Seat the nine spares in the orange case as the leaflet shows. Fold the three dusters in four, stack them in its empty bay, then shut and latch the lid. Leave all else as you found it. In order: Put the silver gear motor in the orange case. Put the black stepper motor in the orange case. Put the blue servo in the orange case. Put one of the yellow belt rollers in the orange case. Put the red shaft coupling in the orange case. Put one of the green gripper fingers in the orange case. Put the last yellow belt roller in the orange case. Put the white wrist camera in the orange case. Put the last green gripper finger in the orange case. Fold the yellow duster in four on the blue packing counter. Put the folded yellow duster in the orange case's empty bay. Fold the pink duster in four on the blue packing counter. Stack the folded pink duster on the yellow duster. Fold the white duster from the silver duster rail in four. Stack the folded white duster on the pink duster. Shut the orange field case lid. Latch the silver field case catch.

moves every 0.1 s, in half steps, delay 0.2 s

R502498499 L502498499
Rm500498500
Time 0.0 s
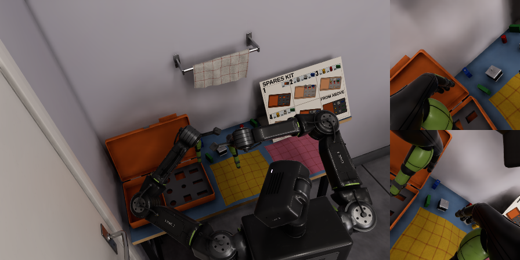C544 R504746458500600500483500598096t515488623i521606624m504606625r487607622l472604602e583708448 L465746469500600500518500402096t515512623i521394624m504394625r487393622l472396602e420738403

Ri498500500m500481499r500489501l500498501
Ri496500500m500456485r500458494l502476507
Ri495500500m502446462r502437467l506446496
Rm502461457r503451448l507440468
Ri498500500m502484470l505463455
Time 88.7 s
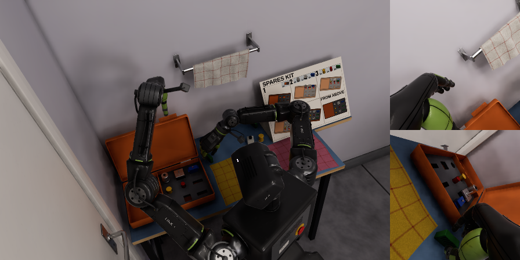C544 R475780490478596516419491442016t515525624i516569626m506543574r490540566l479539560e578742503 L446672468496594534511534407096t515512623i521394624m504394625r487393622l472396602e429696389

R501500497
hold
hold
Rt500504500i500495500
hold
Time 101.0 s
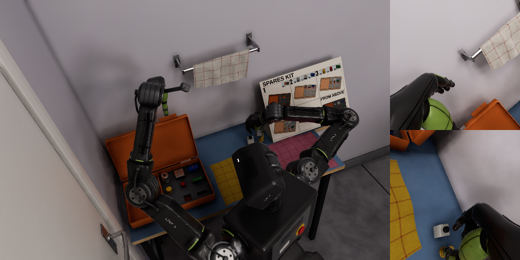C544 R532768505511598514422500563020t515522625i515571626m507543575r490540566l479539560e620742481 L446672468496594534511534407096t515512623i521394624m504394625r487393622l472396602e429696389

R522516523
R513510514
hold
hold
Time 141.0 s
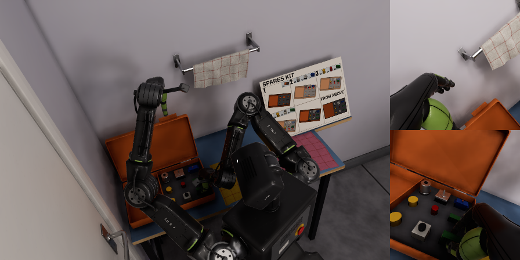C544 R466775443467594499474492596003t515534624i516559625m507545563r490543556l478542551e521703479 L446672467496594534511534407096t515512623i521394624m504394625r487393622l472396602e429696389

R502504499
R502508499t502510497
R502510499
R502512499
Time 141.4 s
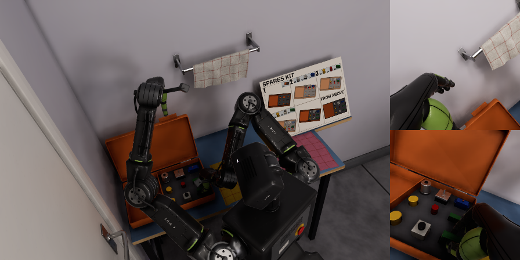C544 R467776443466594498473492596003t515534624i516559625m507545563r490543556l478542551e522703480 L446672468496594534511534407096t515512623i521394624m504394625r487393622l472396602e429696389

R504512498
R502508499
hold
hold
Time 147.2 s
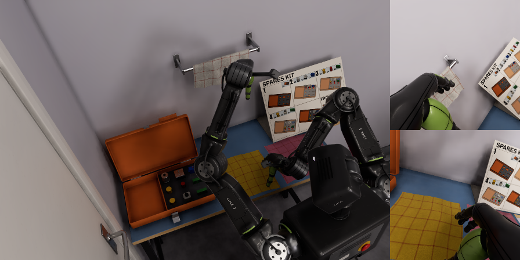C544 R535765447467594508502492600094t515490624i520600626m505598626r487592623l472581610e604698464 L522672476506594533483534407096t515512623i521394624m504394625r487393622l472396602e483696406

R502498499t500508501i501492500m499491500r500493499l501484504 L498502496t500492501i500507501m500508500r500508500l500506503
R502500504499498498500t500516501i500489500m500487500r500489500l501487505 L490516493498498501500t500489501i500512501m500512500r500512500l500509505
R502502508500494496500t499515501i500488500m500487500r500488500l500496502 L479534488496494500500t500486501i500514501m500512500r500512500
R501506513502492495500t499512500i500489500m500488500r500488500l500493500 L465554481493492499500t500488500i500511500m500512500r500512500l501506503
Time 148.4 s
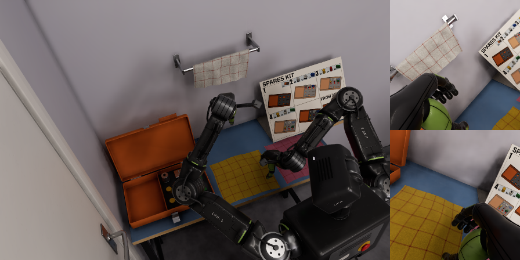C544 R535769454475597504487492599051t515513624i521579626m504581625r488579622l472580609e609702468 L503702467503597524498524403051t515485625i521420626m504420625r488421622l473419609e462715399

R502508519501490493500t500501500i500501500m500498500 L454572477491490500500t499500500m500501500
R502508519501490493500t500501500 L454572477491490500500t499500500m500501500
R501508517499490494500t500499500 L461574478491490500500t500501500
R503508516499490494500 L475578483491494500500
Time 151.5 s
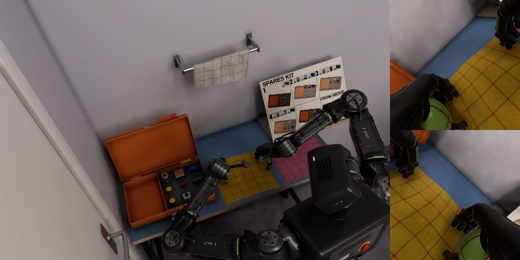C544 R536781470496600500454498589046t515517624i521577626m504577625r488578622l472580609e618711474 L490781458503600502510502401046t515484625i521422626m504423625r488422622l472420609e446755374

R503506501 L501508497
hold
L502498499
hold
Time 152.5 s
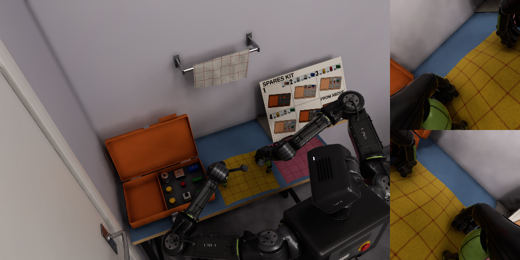C544 R536785470496600500454498589046t515517624i521577626m504577625r488578622l472580609e617713475 L489785457503600502510502401046t515484625i521422626m504423625r488422622l472420609e446756372

hold
R502500499 L502502499497502499500
R502502499 L502502499496502500500
L502502499
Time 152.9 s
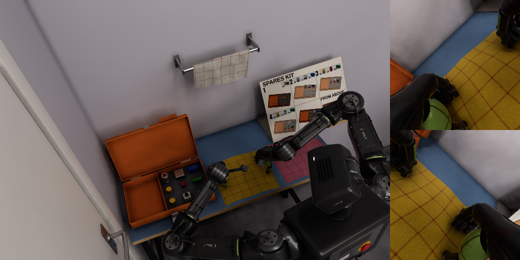C544 R536786470496600500454498589046t515516624i521577626m504577625r488578622l472580609e617714475 L489786457503600502510502401046t515484624i521422626m504423625r488422622l472420609e446757372

hold
hold
Rt500505500i500495500m500495500r500495500l500494500 L502502499t500495500i500506500m500504501r500505500l500505500
hold
Ri500494500m500495500r500495500l500495500 Lt500495500i500506500m500505500r500505500l500505500
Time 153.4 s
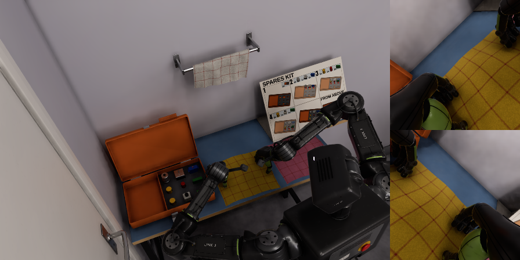C544 R536786470496600500454498589046t515516624i521577626m504577625r488578622l472580609e617714475 L489786457503600500509500400046t515484625i521423626m504423625r488422622l472420609e446757373

Rt500504500i500494500m500495500r500495500l500495500 Lt500496500i500506500m500505500r500505500l500505500
Rt500504500i500494500m500495500r500495500l500495500 Lt500496500i500506500m500505500r500505500l500505500
Rt500504500i500494500m500495500r500495500l500495500 Lt500495500i500506500m500505500r500505500l500505500
Rt500505500i500494500m500495500r500495500l500495500 Lt500495500i500507500m500505500r500505500l500505500
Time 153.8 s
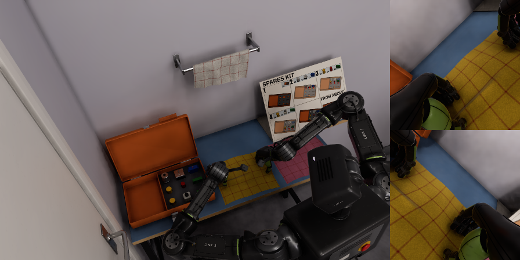C544 R536786470496600500454498589035t515520624i521569626m504570625r488571622l472572609e617714475 L489786457503600500509500400034t515478625i521431626m504429625r488429622l472428609e446757373

Rt500505500i500494500m500495500r500495500l500495500 Lt500495500i500507500m500505500r500505500l500505500
Rt500505500i500494500m500495500r500494500l500495500 Lt500494500i500507500m500505500r500505500l500505500
Rt500505500i500494500m500495500r500494500l500495500 Lt500494499i500507499m500505500r500505500l500505500
Rt500506500i500494500m500495500r500494500l500495500 Lt500494499i500507499m500505500r500505500l500505500
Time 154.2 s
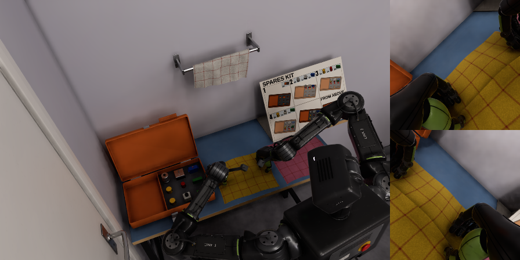C544 R536786470496600500454498589024t515524625i521562626m504564625r488565622l472566609e617714475 L489786457503600500509500400021t515473625i521439626m504435625r488436622l472434609e446757373

Rt500506500i500494500m500495500r500494500l501495500 Lt500495500i500507500m500505500r500505500l500505500
Rt500506500i500493500m500495500r500494500l501495500 Li500505500m500504500r500505500l500505500
Rt500506500i500493499m500495500r500494500l500495500 Lt500496500i500506499m500505500r500505500l500505500
Rt500507500i500493498m500495500r500494500l500495500 Lt500495500i500506498m500505500r500506500l500505500
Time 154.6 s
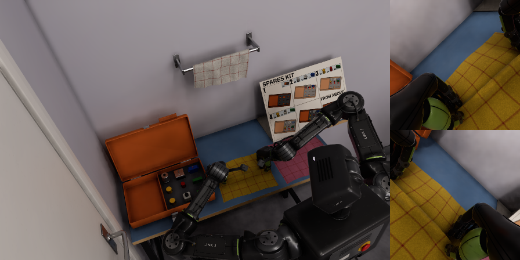C544 R536786470496600500454498589012t515529625i521554626m504558625r488557622l472559609e617714475 L489786457503600501509500400007t515466624i521447626m504442625r488442622l472440609e446757373

Rt500507500m500495500r500494500l500495500 Lt500495500m500505500r500506500l501506500
Rt500507500m500495500r500495499l500495500 Lt500494500m500505500r500506500l501506500
Rt500508500m500494500l500495500 Lt500498499m500505500r500505500
Rt500506498i499499500m500499499 Lm500505500l500503500
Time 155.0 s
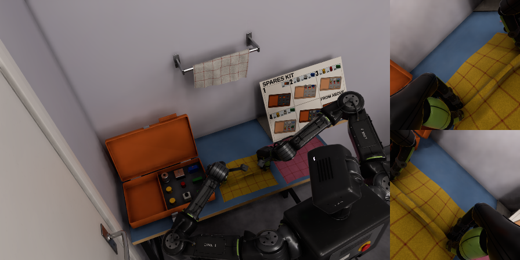C544 R536786470496600500454498589000t515535625i521548625m504552626r487549622l472553609e617714475 L489786457503600500509500400000t515464625i522450625m504448625r488449622l472447609e446757373

Rt501511496i499495498m500497498 Lt500492498i499502499m500501499
Rt501516495i499492497m500496498 Lt501487497i499504499m500500499
Lt501484496i499505498m500500499
hold
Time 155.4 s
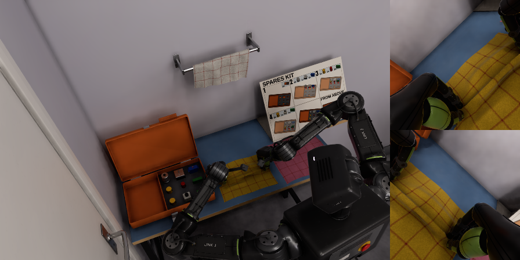C544 R536786470496600500454498589000t514537625i521549625m504550625r487547621l472549609e617714475 L489786457503600500509500400000t515464625i521450625m504450625r488453622l472451609e446757373

Li499507497
Lm500503498
hold
R503498501 L502498499
R503490501 L502490499
R502480499m501496498 L500480500
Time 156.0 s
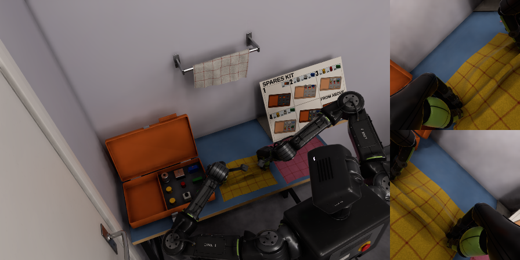C544 R536786470496600500454498589000t515538626i521550625m503550626r487547621l472549609e617714475 L489786457503600500509500400000t515462625i521448626m504449625r488453622l472451609e446757373

R502470499 L502470499
R504466498 L504466498
R504466498 L502466499
R502472499 L503472501
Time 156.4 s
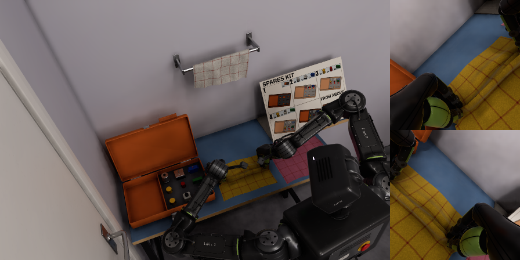C544 R536782470496600500454498589000t515538625i521550626m504549626r487547621l472549609e618712474 L489783457503600500509500400000t515462625i521448626m504449625r488453622l472451609e446755374

R502482499 L502480499
R502488499e499488494 L502488499
R502494499
hold
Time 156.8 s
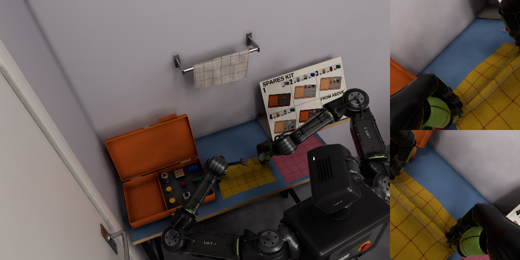C544 R536776470496600500454498589000t515538625i522550626m504549626r487547621l472549609e619710473 L489777457503600500509500400000t515462625i521448626m504449625r488453622l472451609e446753375

hold
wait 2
R502488504 L502488504
R502476508 L501476506
R501462513 L501462511
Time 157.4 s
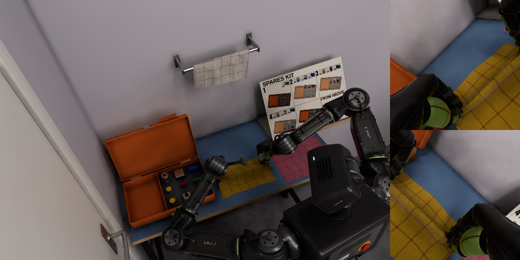C544 R536776470496600500454498589000t515538625i522550626m504549626r487547621l472549609e619708473 L489777457503600500509500400000t515462625i521448626m504449625r488453622l472451609e446753375

R500454515 L500452515
R501450517502500499500 L501450517
R502450519 L501450517
R500452520 L500452520
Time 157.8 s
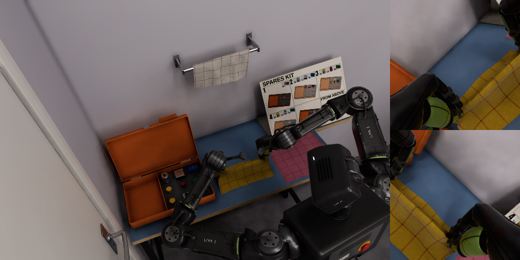C544 R535771472496600500454498589000t515538625i522550626m504549626r487547621l472549609e621706472 L489771459503600500509500400000t515462625i521448626m504449625r488453622l472451609e447750379

R500458524 L498456525500498500500e508472527
R497466532e505494496 L497466532
R495472542e501494497 L496472539
R494476545 L494476545
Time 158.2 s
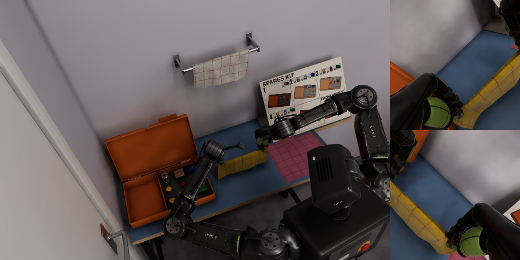C544 R535760477497600500454498589000t515538625i522550626m504549626r487547621l472549609e623704470 L488760464503600500509500400000t515462625i521448626m504449625r488453622l472451609e448745385

R495482546 L492480545
R495480546 L494480545
R494480545 L494480545501500502500
R496484535 L495482536
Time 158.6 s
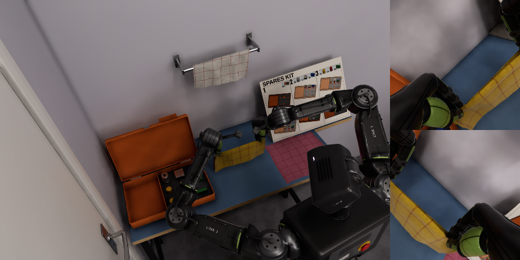C544 R533755487497600500453498588000t515538625i522550626m504549626r487547621l472549609e623704470 L486755474503600499510499400000t515462625i521448626m504449625r488453622l472451609e452742392

R498488525 L497488526
R499492512 L499492512
hold
hold
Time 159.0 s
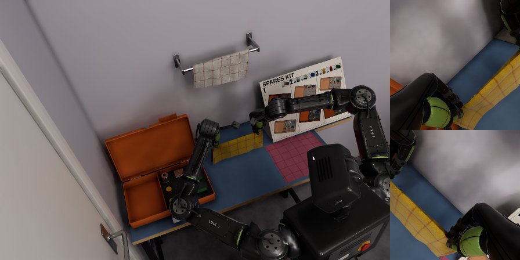C544 R532751495496600500453498588000t515538625i522550626m504549626r487547621l472549609e622705471 L485752482503600499509499400000t515462625i521448626m504449625r488453622l472451609e455739398

hold
hold
hold
hold
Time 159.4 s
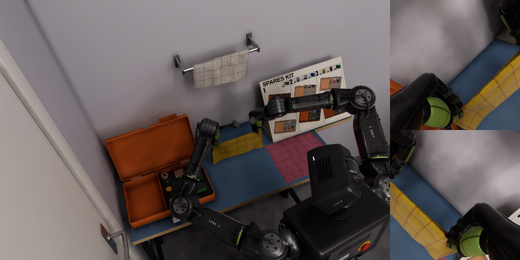C544 R532751495496600500453498588000t515538625i522550626m504549626r487547621l472549609e622705471 L485751482503600500510500400000t515462625i521448626m504449625r488453622l472451609e455739398

hold
hold
L502498499
hold
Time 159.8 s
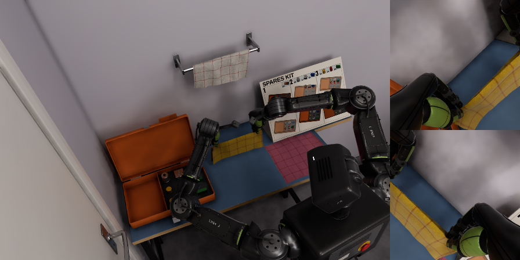C544 R532751495496600500453498588000t515538625i522550626m504549626r487547621l472549609e622705471 L485752482503600500510500400000t515462625i521448626m504449625r488453622l472451609e455739398

hold
hold
hold
hold
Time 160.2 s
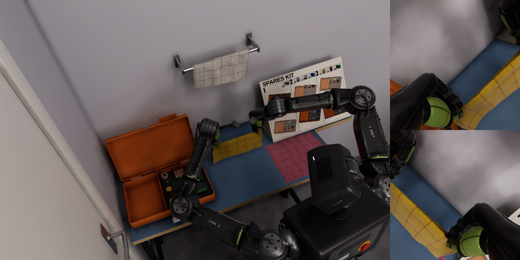C544 R532751495496600500453498588000t515538625i522550626m504549626r487547621l472549609e622705471 L485752482503600500510500400000t515462625i521448626m504449625r488453622l472451609e455739398

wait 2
R503506496 L503506496
R504518494502500499500 L504516494503500501500
R503530492503500501500 L503528492504500500500
R504536489504500503500e504506503 L504536489504500500500
R506536484505500502500 L506536484505500502500
R508532479508500503500 L508532479507500501500
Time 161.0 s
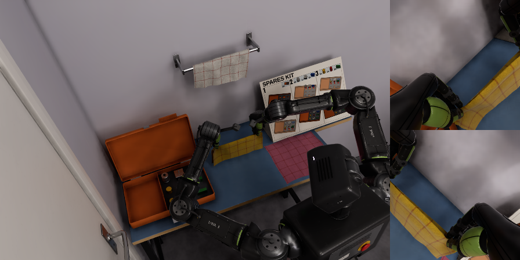C544 R532755494496600501453497588000t515538625i522550626m504549626r487547621l472549609e623706472 L485755481502600501510501400000t515462625i521448626m504449625r488453622l472451609e454742397

R509528472508500503500 L509528472508500503500
R511526466508500503500 L511526466508500503500
R513526465508500503500 L513526465508500503500
R513526465508500503500 L511524466510500502500
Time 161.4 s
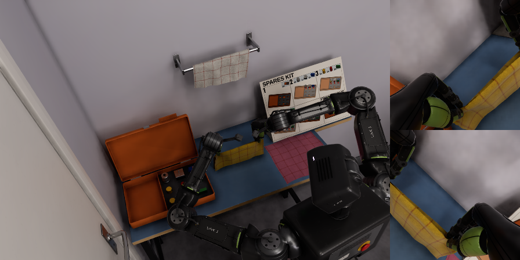C544 R533762491495600506454492588000t515538625i522550626m504549626r487547621l472549609e624707472 L486762478502600505510505401000t515462625i521448626m504449625r488453622l472451609e451747391

R510524464508500503500 L511524466508500503500
R510524464510500502500 L512526464507500501500
R513526465510500502500e488498499 L512526464507502501500
R513526465508500503500 L511524466510502502500
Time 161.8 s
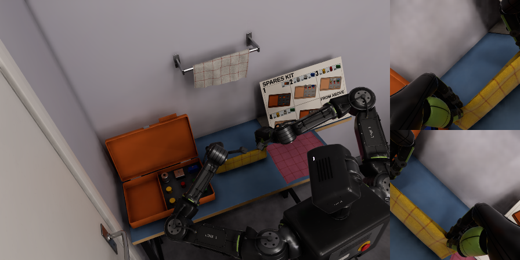C544 R535769484492599513454485587000t515538625i522550626m504549626r487547621l472549609e624708473 L488769471499599513510513401000t515462625i521448626m504449625r488453622l472451609e448751383

R512524464508500503500 L513524465508500503500
R512526464508500503500 L513526465508500503500
R511526466508500503500 L511526466508500503500
R511526466508500503500 L511526466508500503500
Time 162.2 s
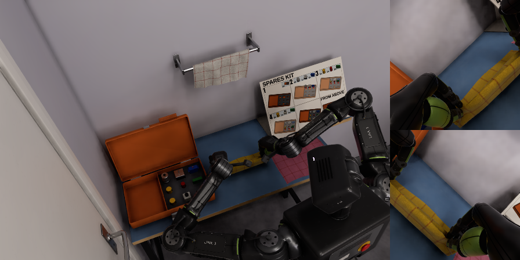C544 R538774477490598520454478586000t515538625i522550626m504549626r487547621l472549609e621709473 L491775463497598519509519402000t515462625i521448626m504449625r488453622l472451609e446755375

R512526464510500502500 L513526465510500502500
R511524466508500503500e465506501 L511524466510500502500
R509520472505500502500e469504499 L509520472507500501500
R508514479505500502500 L509514481
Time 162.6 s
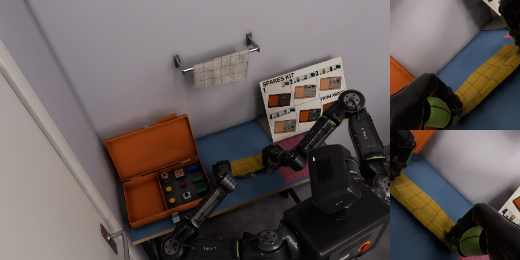C544 R540780470489596526455471585000t515538625i522550626m504549626r487547621l472549609e616711474 L493781457495597526508526404000t515462625i521448626m504449625r488453622l472451609e445758367

L507506490501500502500
L503500496501500502500i500508497
hold
R502498499
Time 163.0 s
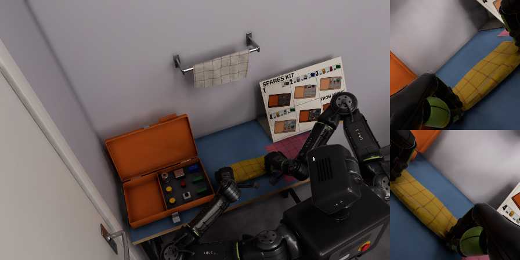C544 R541784465487595530455468583000t515538625i522550626m504549626r487547621l472549609e610712474 L494784453494595529508530405000t515462625i521448626m504449625r488453622l472451609e445759362

hold
Rt501513495i499492497l500501500 Lt501488496r500499500l500499500
R504498498t501505497i499500499m500503499r499507501l499506501 L504496498t500496498i499501499m500496500r499493501l499495500
R505496496t501493499i500512502m500514501r499516501l499518501 L505494496t500508499i500487501m500486501r499484501l498482501
Rt501485499i499519500m500517500r500518501l500520500 Lt500516500i500483500m500481501r499478500l500476500
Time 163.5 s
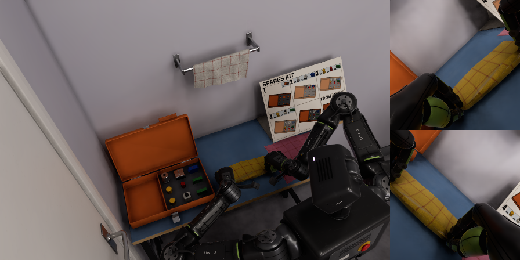C544 R541784465487595530455468583000t515538625i522550625m504549626r487547621l472549609e610712474 L494784452494595529508530405000t515461625i522447626m504449625r488453622l472451609e445759362

Rt500483500m500512499r500517500l501518499 Lt500517500i500486500r500484499l501483499
Rt500490500i500512499m500510499r501510499l501509499 Li500491499r501490499
Ri500505499 Li500496499l501497500
Ri500502500 Lt500501500
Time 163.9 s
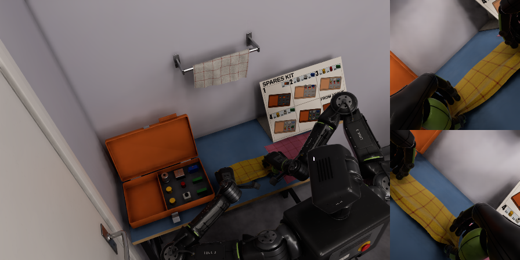C544 R541783465487595530455468583024t515526624i521566626m504565625r487566622l472570610e610712474 L494784452494595529508530405027t515474624i521433626m504431626r486432622l472429610e445759362

Rr500501500
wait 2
R503490496 L502490495
R505480491497500499500 L505480491
R505468491492500497500 L505468491493500499500
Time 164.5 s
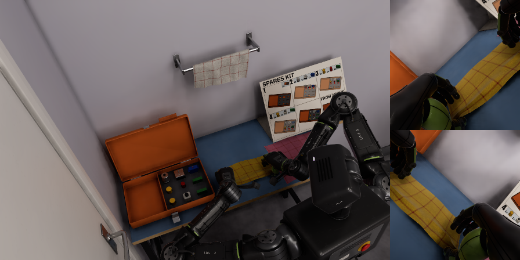C544 R541783465487595530455468583034t515522624i521571626m504571625r487572621l472573609e610712474 L494784452494595529508530405034t515478624i521429625m504429626r487428622l473426610e445759362

R505460496487500495500 L503460496485500496500
R504456503481500493500 L501454502480500494500e501466535
R501456506480500494500 L503454505478500495500
R501462506482500495500 L500462504482500495500
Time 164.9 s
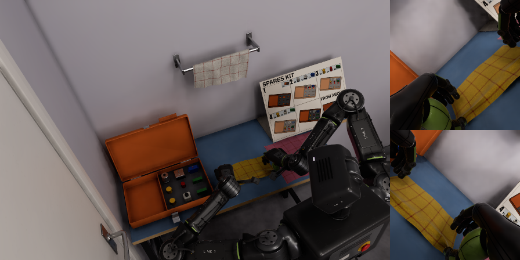C544 R542777463490597523455475586034t515522624i521571626m504571625r487572621l472573609e614709472 L494777450496597522509523403034t515478624i521429625m504429626r487428622l473426610e444756364

R502472504487500495500 L501472502487500495500
R500484500493500499500e513490494 L502484499
L502492499498500501500
L502498499
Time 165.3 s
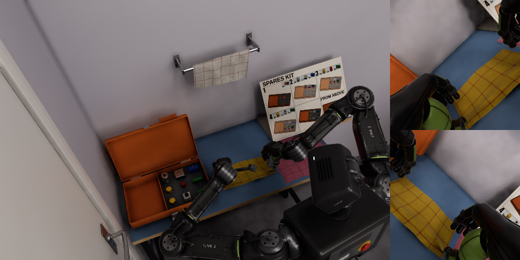C544 R541770464494599511454488588034t515522624i521571626m504571625r487572621l472573609e621706472 L494770451500599511509511401034t515478624i521429625m504429626r487428622l473426610e445751371

hold
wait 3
R504500498 L502500499
hold
R504498498
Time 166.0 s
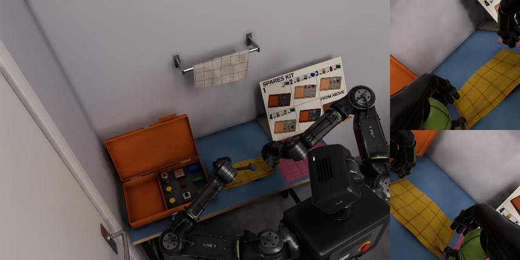C544 R541770464493599511454487588034t515522624i521571626m504571625r487572621l472573609e622705471 L494770451500599510509510401034t515478624i521429625m504429626r487428622l473426610e445750372

hold
hold
R512496503t500494500i500506500m500506500r500506500l500507500 L504496500500506500500t500509500i500491500m500490499r500491500l500491500
R524494509497500499500 L506496504498514501500
R537492514i500505500 L511496508498522501500
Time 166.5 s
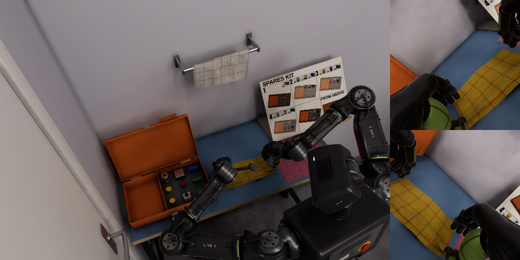C544 R542770464493599511454487588034t515522624i521571626m504571625r487572621l472574609e622705471 L494770451500599510509510401034t515478624i521428625m504429626r487428622l473425610e445750372

R545490516497500499500 L514496511498528501500
R549490519 L514496511498530501500
R549490519497500499500 L511496510497530499500
R550490518 L511496510497530499500
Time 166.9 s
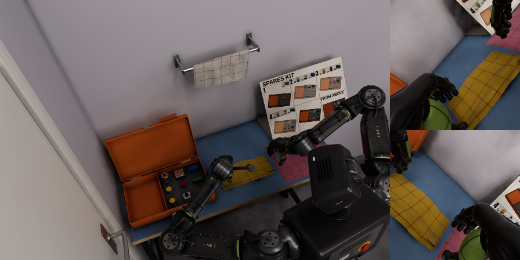C544 R549768467494599509454490588045t515517624i521577626m504577625r487578621l472580609e631706471 L496770453501600508491508401052t515486624i521420625m504419625r487419622l473417610e445751372

R549490519497500499500e564510486 L511498510498530501500
R549490519e563510484 L512498512500530500500
R548488517497500499500e563516484 L512496512500530500500
R548488517e561518480 L512496512498530501500
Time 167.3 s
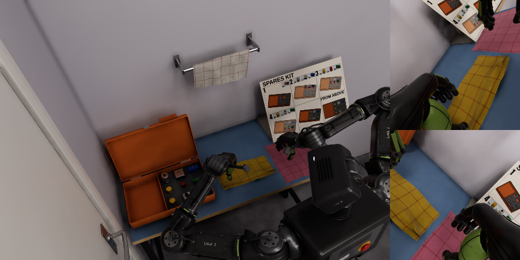C544 R560767471494600507454491588045t515517624i521577626m504577625r487578621l472580609e645709469 L499770455502600506469507405052t515487624i521420625m504419625r487419622l473417610e446752374

R549490519497502499500 L511496510498530501500
R549492519497502499500 L513496509498530501500
R549494519497500499500 L513498509498530501500
R549498519497500499500 L514504511498530501500e510500526
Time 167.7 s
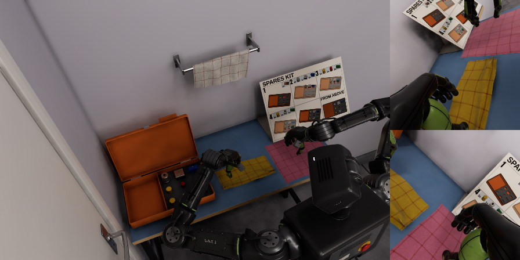C544 R570765475495600505454493589045t515517624i521577626m504577625r487578621l472580609e658713465 L501769458503600504448505415052t515487624i521420625m504419625r487419622l473417610e447753379

R549500519 L517510512498530501500
R547504520499500498500 L518512511499530503500
R545506521 L518516511499530503500
R546506523497500499500 L518514511501530502500
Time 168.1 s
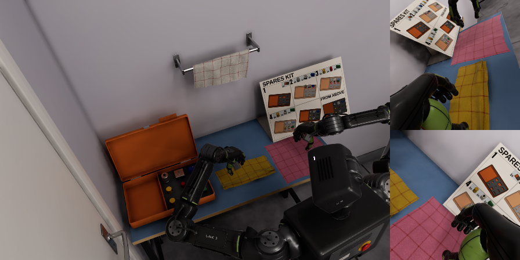C544 R580765480495600503454495589045t515517624i521577626m504577625r487578621l472580609e670719460 L504771460503600502430504428052t515487624i521420625m504419625r487419622l473417610e449753384

R546506523 L518514511499530503500
R545506521499500498500 L518514511499530503500
R547506520 L518516511499530503500
R547506520499502498500 L518516511501530502500
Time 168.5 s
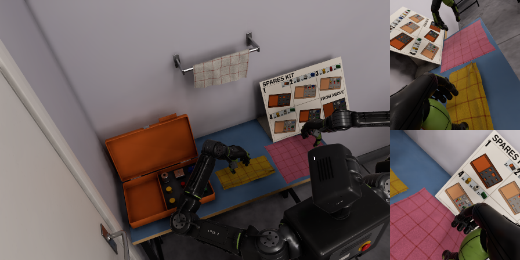C544 R589766484495600501454497588045t515517624i521577626m504577625r487578621l472580609e679726455 L508774463502600501417502444052t515487624i521420625m504419625r487419622l473417610e452755391

R544506519 L518514511501530502500
R536504516499500498500 L515512508499524503500
R525502511 L509508505499518503500
R513500505 L504502503
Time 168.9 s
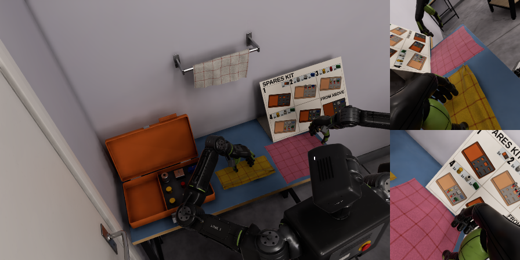C544 R598768489496600501454497589045t515517624i521577626m504577625r487578621l472580609e685733449 L512777466501600500407501464052t515487624i521420625m504419625r487419622l473417610e457757398

hold
L499498498
hold
hold
hold
